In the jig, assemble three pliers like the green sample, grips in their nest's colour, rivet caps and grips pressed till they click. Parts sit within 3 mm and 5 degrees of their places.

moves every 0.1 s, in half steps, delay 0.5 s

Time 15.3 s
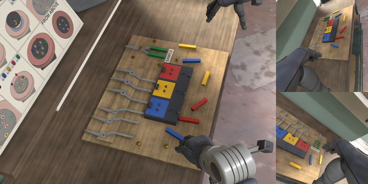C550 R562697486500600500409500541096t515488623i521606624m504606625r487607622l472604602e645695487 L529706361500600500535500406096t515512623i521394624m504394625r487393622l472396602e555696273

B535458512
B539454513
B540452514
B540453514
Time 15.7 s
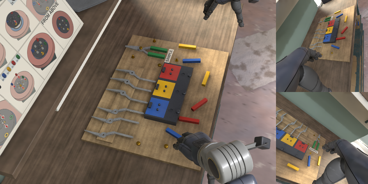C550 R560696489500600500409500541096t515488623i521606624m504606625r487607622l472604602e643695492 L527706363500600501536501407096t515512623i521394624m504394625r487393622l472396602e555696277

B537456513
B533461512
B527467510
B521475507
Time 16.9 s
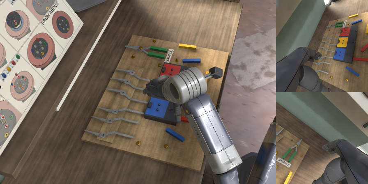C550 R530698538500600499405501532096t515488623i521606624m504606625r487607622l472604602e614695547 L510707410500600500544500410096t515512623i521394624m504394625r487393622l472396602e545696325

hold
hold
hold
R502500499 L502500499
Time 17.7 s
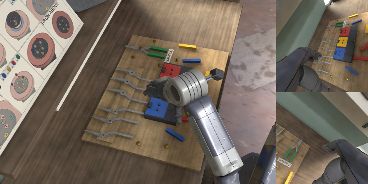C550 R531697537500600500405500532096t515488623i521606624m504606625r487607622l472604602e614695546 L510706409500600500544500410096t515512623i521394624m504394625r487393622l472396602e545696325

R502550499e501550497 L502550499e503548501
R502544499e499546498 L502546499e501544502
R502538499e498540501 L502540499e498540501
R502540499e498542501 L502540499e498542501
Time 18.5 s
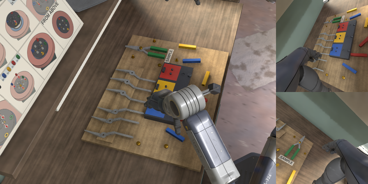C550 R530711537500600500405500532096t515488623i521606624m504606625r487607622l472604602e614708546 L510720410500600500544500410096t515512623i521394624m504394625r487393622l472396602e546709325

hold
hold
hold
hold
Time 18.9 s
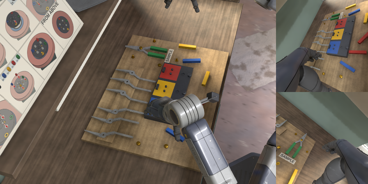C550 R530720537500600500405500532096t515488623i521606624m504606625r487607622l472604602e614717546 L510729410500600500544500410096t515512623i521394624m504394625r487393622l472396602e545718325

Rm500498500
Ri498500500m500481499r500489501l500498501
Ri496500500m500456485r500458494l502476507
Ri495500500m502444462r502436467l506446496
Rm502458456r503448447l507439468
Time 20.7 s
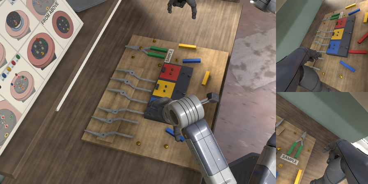C550 R530725533500600499410501545053t515500624i515592624m506544574r490540566l479539559e612720545 L510729410500600500544500410096t515512623i521394624m504394625r487393622l472396602e545719325

R497562468500530500500t501510499i501495500
R499562476500524500500t500504500i500499500
R499560485500518500500t499503498i501493496m500500499r500500498l500500499
R500552491500512500500t500498500i500497500m501500500r500500499l500501500
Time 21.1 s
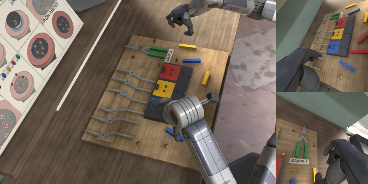C550 R527739522500600500430500572029t516516609i516575608m506544574r490540566l479539559e604726540 L510729410500600500544500410096t515512623i521394624m504394625r487393622l472396602e545719325

R500542496500508500500t500501500m500500501r501500500l500500501
R502526499t501504499i501496499m500501500r500500501l501500500
R503510501t502515494i503486493m500500497r500500498l500500498
Rt500501500i499501500m500500501r499500500l501500500e499494503
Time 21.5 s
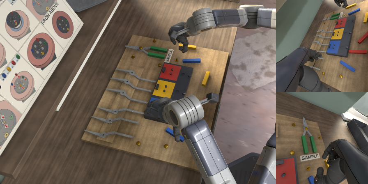C550 R526752514500600500449500586013t517528606i517567608m506543574r490540566l479539559e598733534 L510729409500600500544500410096t515512623i521394624m504394625r487393622l472396602e545719325

R502498499500500500500t500497502m500500501r500500501l500500501
Ri498509504
hold
hold
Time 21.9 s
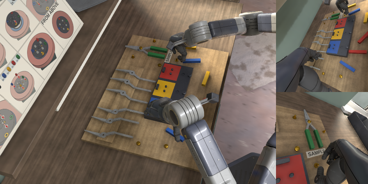C550 R525762513500600500455500589010t517529606i518563607m506543574r490540566l479539560e599737530 L510729409500600500544500410096t515512623i521394624m504394625r487393622l472396602e545719325

hold
R503498501
hold
hold
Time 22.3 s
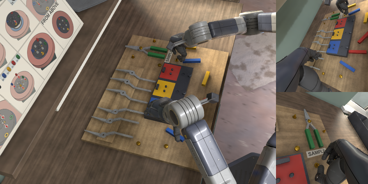C550 R526762513500600500455500589007t518531605i518562607m506544574r490540566l479539560e599737531 L510729410500600500544500410096t515512623i521394624m504394625r487393622l472396602e545719325

hold
R503506501
R503514501
R502518499
R502518499
R503516501
R503510501
R503504501
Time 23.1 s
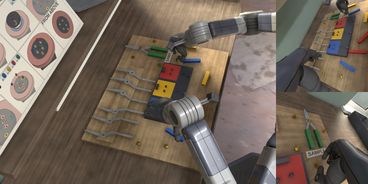C550 R526762513500600500455500589009t518530606i518564608m506544574r490540566l479539560e599737531 L510729409500600500544500410096t515512623i521394624m504394625r487393622l472396602e545719325

hold
hold
hold
hold
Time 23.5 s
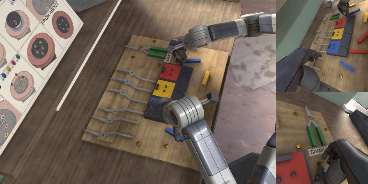C550 R526766513500600500455500589009t518530606i518564608m506544574r490540566l479539560e601739530 L510729409500600500544500410096t515512623i521394624m504394625r487393622l472396602e545719325

Li501500500r500508501l500501501
Li502500500m501500500r500538496l502520507
Li502500500m502500500r502563471l505552498
Lr502554450l507563471
Lr502527451l505542452
Lr501505472
Ll500500482
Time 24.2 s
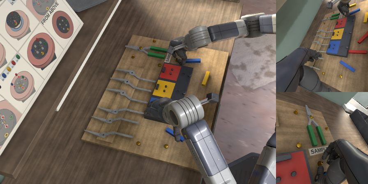C550 R526767513500600500455500589009t518530606i518564608m506544574r490540566l479539560e601739530 L510729409500600500544500410096t515512623i521394624m504394625r487393622l472396602e545719325

hold
Rt500505500i501495500 Lt500492501i501511501m500508500r500500499l501500498
Lt500488501i501515501m500512500
Lt500488501i500513500m500512500
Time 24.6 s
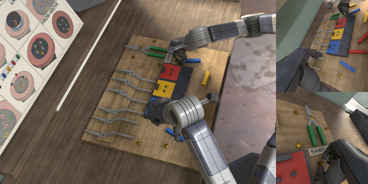C550 R526767513500600500455500589009t518530606i518564608m506544574r490540566l479539560e601739530 L510729409500600500544500410096t515512623i523394624m506394625r489459584l478457590e545719325

Rt500502500i500495500 Lt500488500i500511500m500512500
Ri500495500 Lt500487500i500512500m500512500
Rt500502500i500495500 Lt500487500i500513500m500512500
Rt500503500i501495500 Lt500488500i500512500m500512500
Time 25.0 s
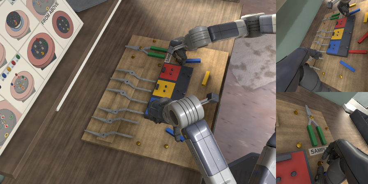C550 R526767513500600500455500589008t518530606i518563608m506544574r490540566l479539560e601739530 L510729409500600500544500410096t515511623i523397625m506395625r490460567l479462561e545719325

Rt500503500 Lt500489500i500505500m500512500
Rt500500499i500499499r500500499 Lt500491500i500505500m500505500
Rt500502497i500497497m500500497r500500497l500500498 Lt500498500i500503500m500505500
R502500499t501503497l501500497 Lt500497500
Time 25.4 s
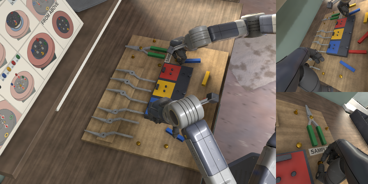C550 R526767513500600500455500589000t518535606i519556608m506544574r490540566l479539560e601739530 L510729409500600500544500410066t515494624i524415625m506412625r490460566l479461560e545719325

Rt501505498i501495498m500500497r500500497 Lr500500499l500499499
Rm500500497r500500497l501501497 Lt500498500
Rt500504499m500500497r500500497 Lt500497500i500502500m500502500
R502492499m500500497r500500497l500500498 L507502505500490500500t500499500i500501500m500501500
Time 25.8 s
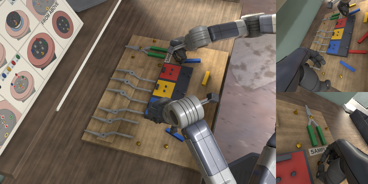C550 R526767513500600500455500589000t518536607i519554609m506544574r490540566l479539560e601739530 L510729409500600500544500410039t515480624i524426625m506426625r490460566l479461560e545719325

R502482499500498500500m500500497r500500497l500500498 L516508514500470500500t500501500
R502468499500488500500 L523514522500452500500t500501500i500499500
R503456496500474500500m500500497r500501497l500501498e503476523 L528518528500440500500
R503456489500460500500e514474527 L530520532498436501500r500500501
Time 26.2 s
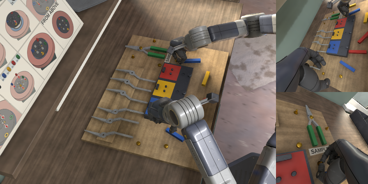C550 R526767513500600500455500589000t518536605i519553607m506544571r490540563l479539557e601739530 L510729409500600500544500410035t515478624i524428625m506428625r490460566l479461560e545719325

R505470479500446500500m500500497l500501498e527484522 L530518532498434501500
R506486472500440500500e537492519 L530518532500432500500
R505494470500438500500m500501498r499501499e541494517 L530520532500432500500e425452580
R504498469498436501500e540494515 L530520532500434500500e426424591
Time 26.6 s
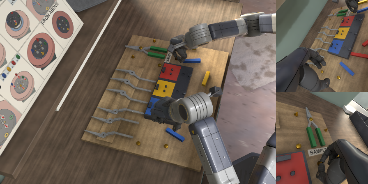C550 R526764513500600500452500588000t518536606i519553608m507544567r490540559l479540554e601738531 L512731412501600500562500421033t515478624i524429625m506429625r490460566l479461559e544719326

R505500470498436501500e537494514 L530518532500434500500e437422603
R505498470500436500500r500502499l500501499e532492513 L530518532500432500500e448430616
R505498470500436500500e526488511 L530520532500432500500e465418618
R505500470498438501500e519486510 L529520530500434500500e481410614
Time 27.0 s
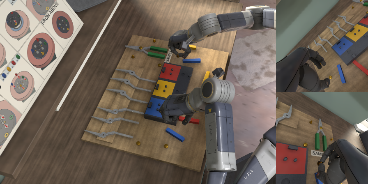C550 R526757510500600500427500568000t518536606i519553608m507544564r490541557l479541552e606734536 L518735418500600499589499454034t515478624i524429625m506429625r490460566l479460559e533715336

R505500470498438501500 L531520529500434500500e494426609
R505498470500436500500 L532528531502432499500e504452602
R505498470500436500500 L529540530502434499500e512466591
R504500469500438500500 L524550524500442500500e514478574
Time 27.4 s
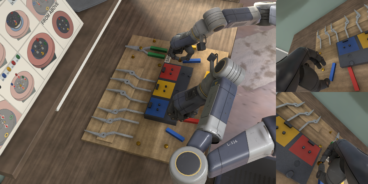C550 R527757503500600500404500526000t518536606i519553608m507545562r490542556l478541551e614732539 L524740425501600500600499502034t515478624i524429625m506429625r490460566l479460559e519699359

R504502469500442500500 L516552514500456500500e513486554
R504508473500450500500 L507540505503474501500e508494532
R503518480498462501500 L504520500502490499500e504496512
R502520487498478501500 Le501500502
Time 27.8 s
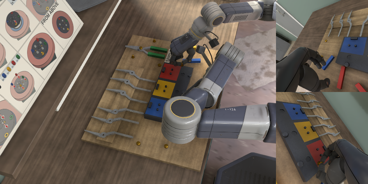C550 R528757496500600500404500473000t518536606i519553608m507545562r490543556l478542551e617728541 L531746433500600499583500556034t515478624i524429625m506429625r490460566l479460559e516683383

R502510495500490500500 L501498497500500500500
hold
hold
hold
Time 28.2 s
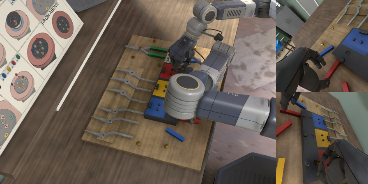C550 R528758490500600500424501435000t518536606i519553608m507545562r490543556l478542551e613726542 L535756437500600500560501580034t515478624i524429625m506429625r490460566l479460559e519680396

R501500497
R499502498
R499506498
R499506498
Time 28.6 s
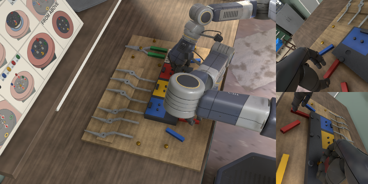C550 R528760489500600500432500427000t518536606i519553608m507545562r490543556l478542551e612727542 L535757437500600500559500581034t515478624i524429625m506429625r490460566l479460559e519679396

R502506499
R502504499
R501502497
R503502496
hold
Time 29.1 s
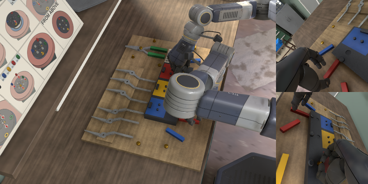C550 R528762489500600500432500427000t518536606i519553608m507545562r490543556l478542551e612727541 L535757437500600500559500581034t515478624i524429625m506429625r490460566l479460559e519680396

hold
Rt501503499i500497498
Rt500501500i500499500
Rt500499500i500501500
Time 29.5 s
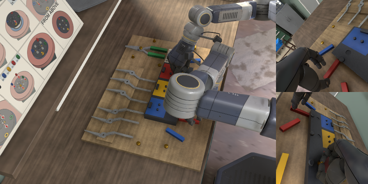C550 R528762489500600500431500427000t517537606i519553608m507545562r490543556l478542551e612728541 L535757437500600500559500581034t515478624i524429625m506429625r490460566l479460559e519680396

Rt500498500i500502500
Rt500497500i500503500
Rt500495501i499504500
Rt500492502i499511500m500499505r500498504l500498503
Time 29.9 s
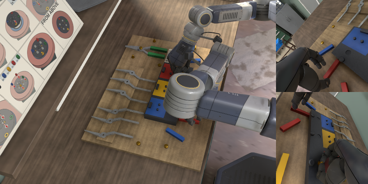C550 R528762489500600500431500427000t517537606i519553608m507545562r490543556l478542551e612728541 L535757437500600500559500581034t515478624i524429625m506429625r490460566l479460559e519680396

Rt500496500i498512500m500499506r500499503
Rt500499500i499509500m500500506r500498507l501498506
Ri500501500m500500506r500499504l501499503
Rm500500505
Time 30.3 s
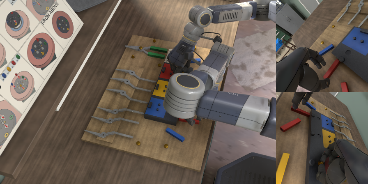C550 R528763489500600500432500427001t517534606i519555608m507545562r490543556l478542551e612728541 L535757437500600500559500581034t515478624i524429625m506429625r490460566l479460559e519680396

Ri500497500m500499504r500500502l500500502
Rr500500502l500500503
Ri500499500m500500501r500500502l500500502
Rr500500502l500500502
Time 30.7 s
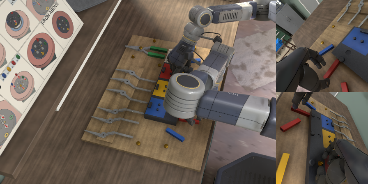C550 R528763489500600500431500427012t517529607i517566608m507544568r490542560l478540554e612728541 L535757437500600500559500581034t515478624i524429625m506429625r490460566l479460559e519680396

hold
Rr500499501l501500501
Rr500499501
R501498497m500500501
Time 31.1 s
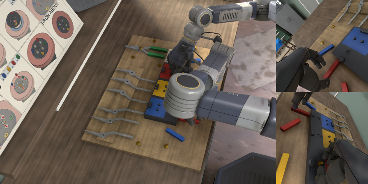C550 R528763489500600500431500427009t517529607i518564608m507543573r490541564l478539558e612728541 L535757437500600500559500581034t515478624i524429625m506429625r490460566l479460559e519680396

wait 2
R501488497 L503508496e501496502
R501478497 L502518495e502494504
R501472497 L501522497e501498506
R502472499 L501522497e502498508
R502482499 L501518497e501500506
L502512499
hold
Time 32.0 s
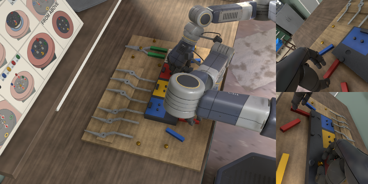C550 R528762489500600500431500427010t517529607i518564608m507543574r490540566l479539560e612728541 L535758436500600500559500581034t515478624i524429625m506429625r490460566l479460559e519679396

hold
hold
Lt500495500i500504500m501504500
Li500505500m501505500
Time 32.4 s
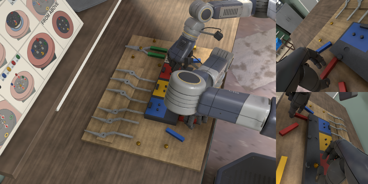C550 R528757489500600500431500427010t517529607i518564608m507543574r490540566l479539560e610725542 L535762436500600500559500581034t515478624i524429625m506429625r490460566l479460559e520679398

L501500497t500495500i500505500m500505500
Lt500495500i500505500m500505500
Lt500496500i500505500m500505500
Lt500496500i500505500m500505500
Lt500496500i500505500m500505500
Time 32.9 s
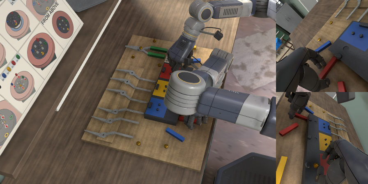C550 R528757489500600500431500427010t517529607i518564608m507543574r490540566l479539560e610725542 L535763436500600500559500581032t515477624i524429625m506430625r490460566l479460559e520679399

Lt500495500i500506500m500505500
Lt500499500i500501500m500505500
Lm500506500
Lt500497499i499502499m500501499
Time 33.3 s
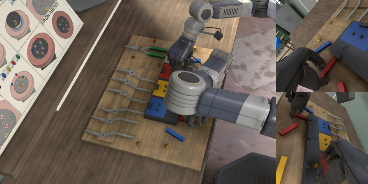C550 R528757489500600500431500427010t517529607i518564608m507543574r490540566l479539560e610725542 L535763436500600500559500581019t515470625i524436626m506437625r490460566l479460559e520679398

Lt501491498i499506499m500502499r500500499
Lt501485496i499508498m499504497r500500497l500500498
Lt502483494i499509497m499507496
R502494499 L501498497t502484495r500500497l501500497
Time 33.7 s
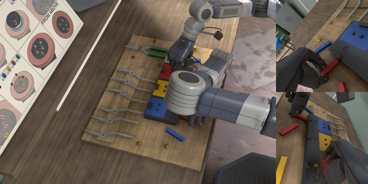C550 R528757489500600500431500427010t517529607i518564608m507543574r490540566l479539560e610725542 L535763436500600500559500581012t515468625i524440626m507442626r490460566l479460559e520679398

R501470502500506500500 L501488497502502499500m500508496r500500497e504484498
R498444510500512500500 L501476497502506499500r500500497l501499498e507464496
R499436532501520502500 L499460498500518500500r500500497l500500498e511448494
R497444558501530502500 L494452497500530500500e510448484
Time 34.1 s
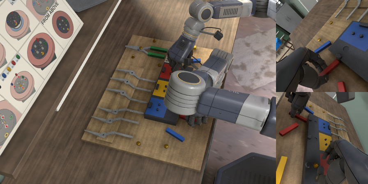C550 R528757489500600500431500427010t517529607i518564608m507543574r490540566l479539560e610725542 L535763436500600500559500581010t515467625i524441626m507443626r490460565l479460559e520679398

R495466580500540500500 L485464492500544500500m499507497r500499497l500500498e502462465
R492490592501548497500 L474480489500556500500e496480450
R490502598502552499500 L468492487501560502500e494482442
R490504598501552502500 L468498487501562502500t503484495r500499498l500499498e496484437
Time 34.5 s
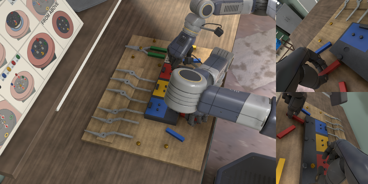C550 R528751490500600500428500430010t517529607i518564608m507543574r490540566l479539560e610722544 L535761436501600500561499579009t514467624i524442625m507443625r490460562l479460556e520676398

R492504597500552500500 L471500488500564500500e496494423
R492504592500550500500 L471498488500562500500e495514408
R493504576503542501500 L468498487501562502500r499499499l500499499
R495502555503530501500 L470500486500562500500
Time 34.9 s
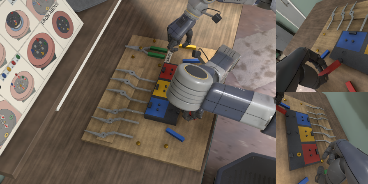C550 R527743504500600500414500449010t517529607i518564608m507543574r490540566l479539560e616718547 L532754435501600500579500561009t514467624i524442625m507443625r490460559l479460554e521667391

R499500528502516499500 L470500486500562500500e517514394
L471498488502562499500e521546381
L471498488502564499500e529556383
L470500486501564502500e536546402
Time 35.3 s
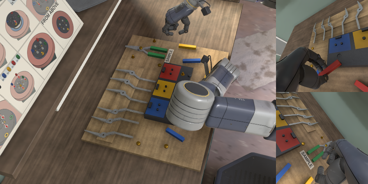C550 R524744528500600499400500491010t517529607i518564608m507543574r490540566l479539560e622718547 L524753433500600500599500512009t515467624i524442625m507443625r490459557l478459551e520666374

L470500486501562502500e538528426
L472500490500560500500e533522442
L473498492500556500500e523508463
L475498491500552500500e516516474
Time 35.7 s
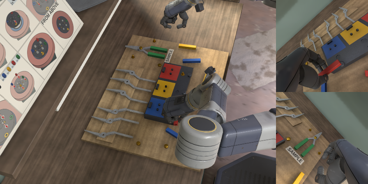C550 R523745536500600500400500506010t517529607i518564608m507543574r490540566l479539560e622717547 L518753431500600499596499471009t515467624i524442625m507443625r490458556l478458551e524670351

L475498491501552502500e511534478
L475500491501554502500e505558484
L475500491500554500500e500584491
L472504490500558500500
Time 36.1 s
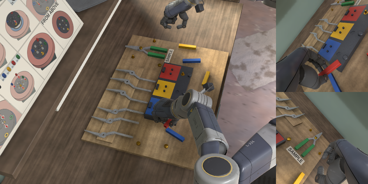C550 R523745536501600500400501506010t517529607i518564608m507543574r490540566l479539560e622717547 L511753428500600499572499431009t515467624i524442625m507443625r490458556l478458551e531677334

L468512487500562500500
L469524489501560502500
L475534491501556502500
L485538492500544500500e478528539
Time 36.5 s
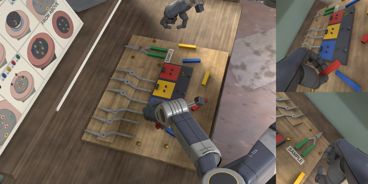C550 R523745536501600500400501506010t517529607i518564608m507543574r490540566l479539560e622717547 L504753426500600499535500406009t515467624i524442625m507443625r490458556l478458551e534684329

L494536497500530500500
L499524498499516503500t504484495i498508497r500499500
hold
hold
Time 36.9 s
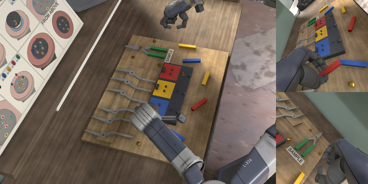C550 R523745536501600500400501506010t517529607i518564608m507543574r490540566l479539560e622717547 L497756424500600500492500400009t515467624i524442625m507443625r490458556l478458551e532700332

hold
Lt503488497i499506498m499506498
Lt501496499i500502499m500502499
Lt500501500i500499500m500499500
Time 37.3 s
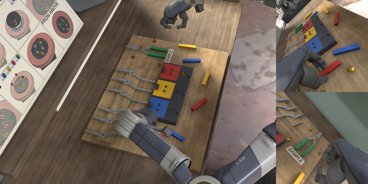C550 R523745536501600500400501506010t517529607i518564608m507543574r490540566l479539560e622717547 L495763423501600500469500405009t515467624i524442625m507443625r490458556l478458551e529705338

Lt500502500i500498500m500498500
Lt500503500i500497500m500497500
Lt500504500i500496500m500496500
Lt500504500i500495500m500493500r500501502l501502504
Lt500504500r500502506l500501503
Lr500501504l501502506
